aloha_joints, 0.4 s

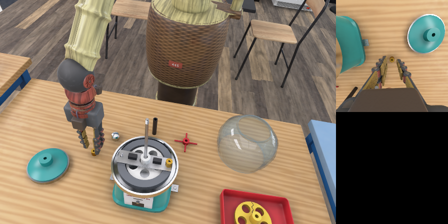R joints 14 43 33 69 0 35 -18, 669 -157 777, 1 0 -100, 6 -100 0, 30. Torso joints 262. Base. Camera 1051 134 1422, -68 -11 -73, -26 96 9
[0.244, 0.742, 0.581, 1.205, 0.004, 0.602, -0.311, 0.23, 0.262, 0.000, 0.000, 0.000]

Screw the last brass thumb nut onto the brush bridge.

[0.243, 0.788, 0.584, 1.177, 0.004, 0.585, -0.311, 0.06, 0.262, 0.000, 0.000, 0.000]
